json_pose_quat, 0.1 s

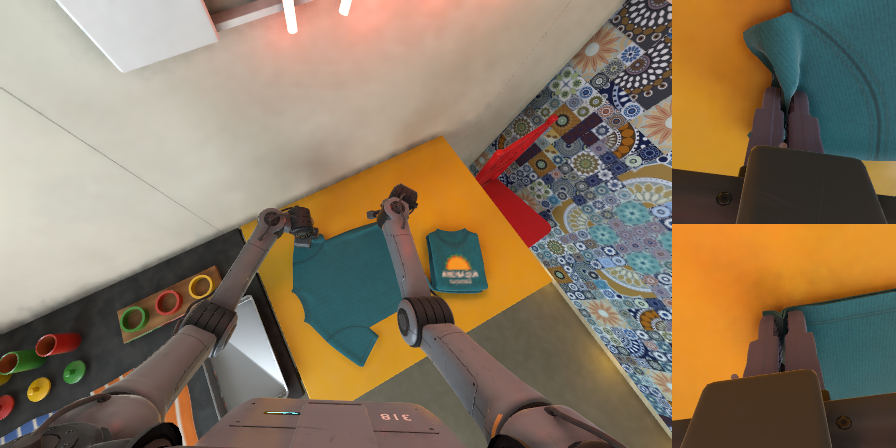R 523 -186 815, 0 0 -100, -88 -48 0, 8. L 441 112 815, 0 0 -100, -100 6 0, 7. Base. Camera 212 2 1697, 31 1 -95, 3 -100 0
{"right": {"position": [0.523, -0.186, 0.815], "rotation": [0.002, -0.859, 0.511, -0.001], "gripper": 0.008}, "left": {"position": [0.441, 0.112, 0.815], "rotation": [0.001, 0.685, -0.729, 0.001], "gripper": 0.007}, "base": [0.000, 0.000, 0.000]}

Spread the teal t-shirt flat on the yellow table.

{"right": {"position": [0.519, -0.188, 0.813], "rotation": [0.001, -0.859, 0.511, 0.000], "gripper": 0.003}, "left": {"position": [0.436, 0.112, 0.813], "rotation": [0.000, 0.685, -0.729, 0.001], "gripper": 0.002}}
